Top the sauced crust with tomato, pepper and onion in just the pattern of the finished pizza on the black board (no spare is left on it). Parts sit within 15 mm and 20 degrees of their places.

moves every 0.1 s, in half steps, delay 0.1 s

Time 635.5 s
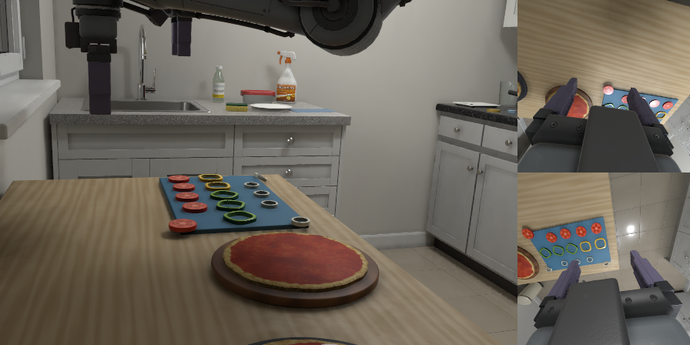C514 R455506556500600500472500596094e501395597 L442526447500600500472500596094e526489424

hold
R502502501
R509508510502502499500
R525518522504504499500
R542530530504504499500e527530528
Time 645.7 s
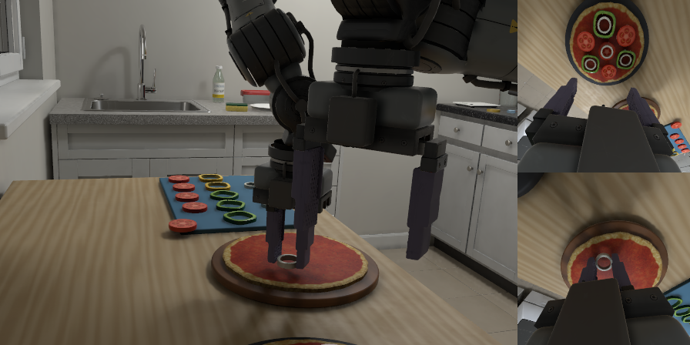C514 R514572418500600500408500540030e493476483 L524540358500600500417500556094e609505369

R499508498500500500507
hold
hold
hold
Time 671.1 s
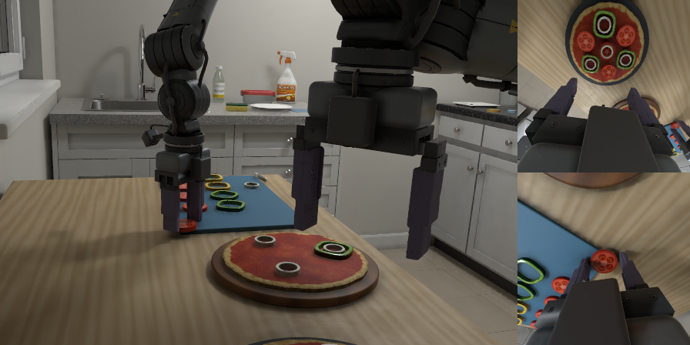C514 R470577467500600500452500412057e479455519 L524540358500600500417500556094e609505368

hold
R500500500500500500492
hold
hold
hold
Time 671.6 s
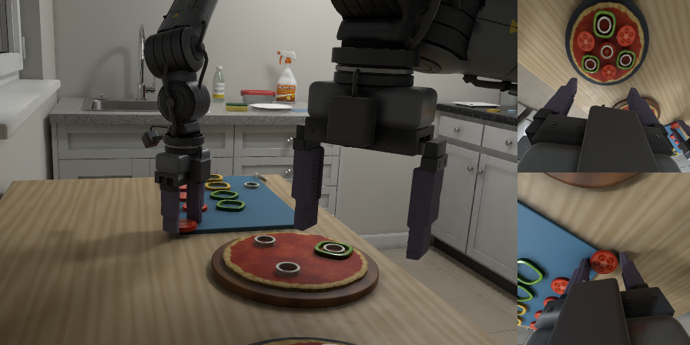C514 R470578467500600500452500412051e480455519 L524540358500600500417500556094e609505368

hold
hold
R502480499
R507458496e491470511
R529450477500498500500
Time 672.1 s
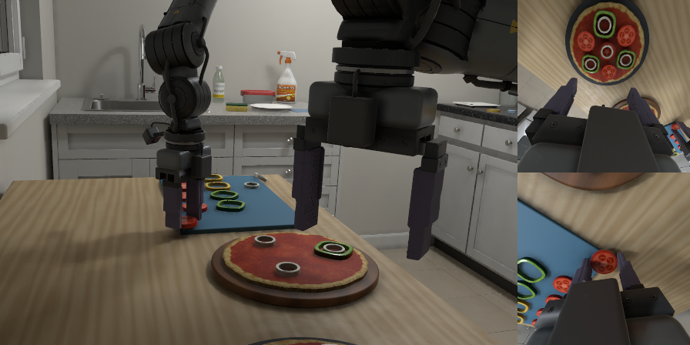C514 R471575467500600500452500412049e479455520 L524540358500600500417500556094e609505369

R558454456500494500500
R581470442500492500500
R586486438500490500500
R590496437499490498500
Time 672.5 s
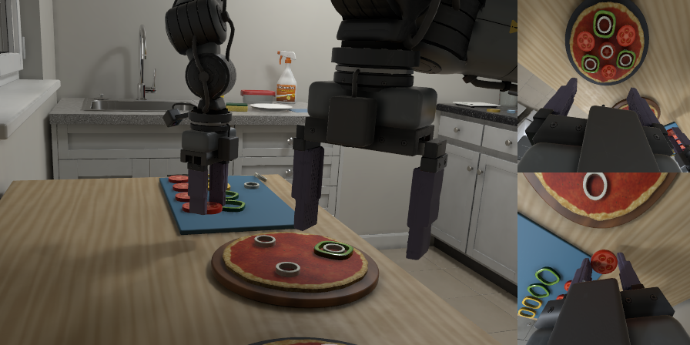C514 R484566457500600500456500410049e478451517 L524540358500600500417500556094e609505368

R592500436499490498500e505522430
R592502434500490500500
R588502437500490500500
R580506444500492500500
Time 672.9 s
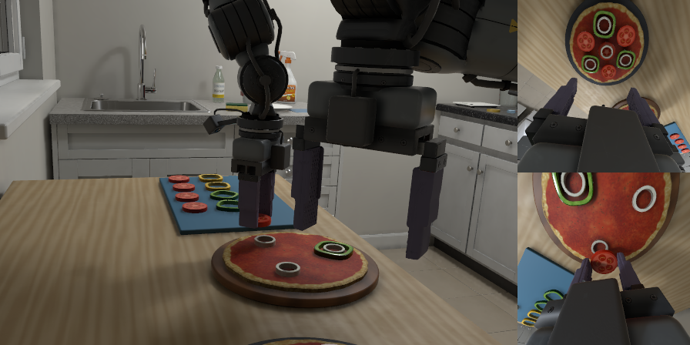C514 R505566442500600500464500407049e479456502 L524540358500600500417500556094e609505369

R566508454500492500500
R543512469
R522514483
R507510494
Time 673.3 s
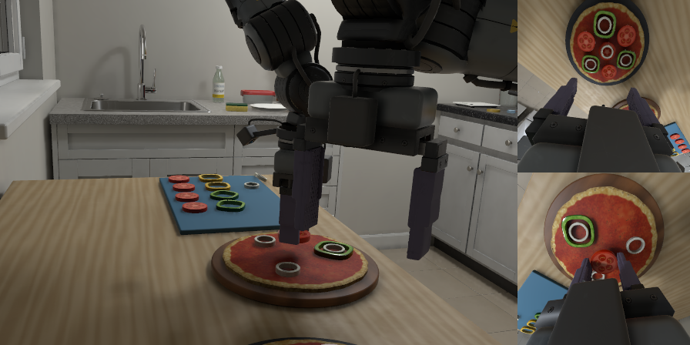C514 R517568434500600500468500405049e483462490 L524540358500600500417500556094e609505369

R502506499
hold
hold
hold
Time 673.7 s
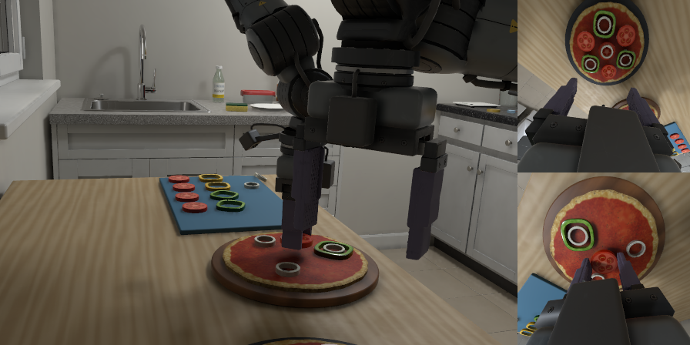C514 R518570433500600500468500405049e484464489 L524540358500600500417500556094e609505369

R500512500
R500524500
R500524500
R500516500500500500504
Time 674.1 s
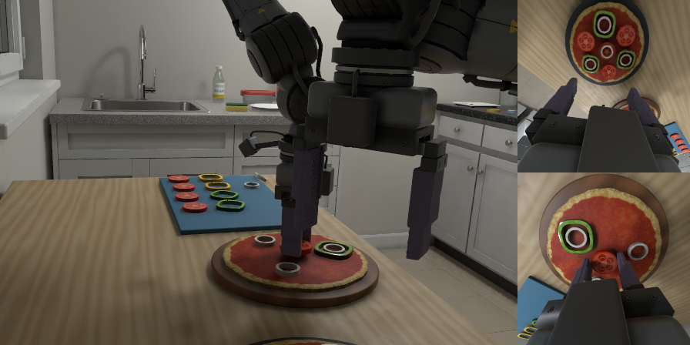C514 R518573433500600500468500405049e485465489 L524540358500600500417500556094e609505369

hold
hold
R500500500
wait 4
R500482500
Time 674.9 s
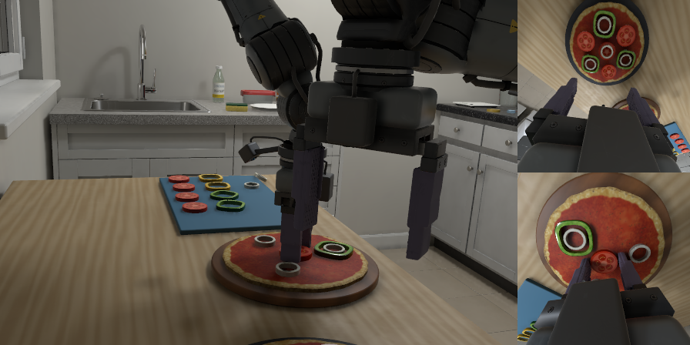C514 R518574433500600500468500405053e485466489 L524540358500600500417500556094e609505369

R495466505e486476502
R475464530502504499500
R456470556502506499504
R444482574500508500500
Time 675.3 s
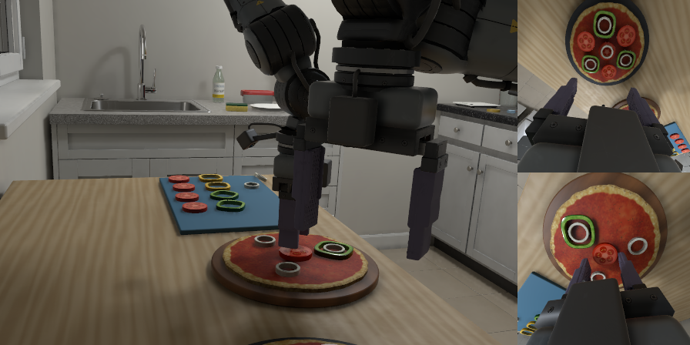C514 R515569436500600500467500406053e482462491 L524540358500600500417500556094e609505369

R441492579500510500500
R438498582500510500500
R438500582500510500500e495470585
R438500582500510500500e498468582
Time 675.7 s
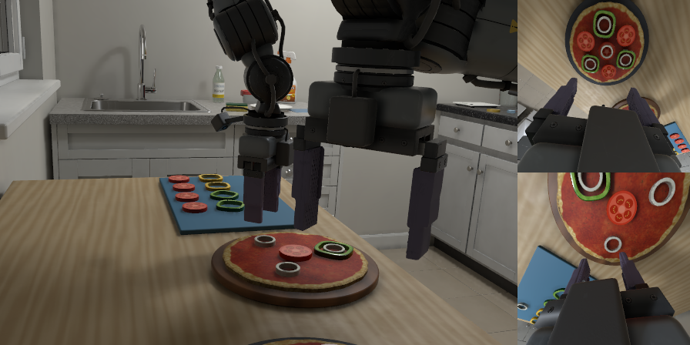C514 R502566453500600500460500408057e479456511 L524540358500600500417500556094e609505369

R438500580500510500500e506474579
R438500582500510500500e511474576
R438500582500510500500e514474571
R438502582500510500500e516478564
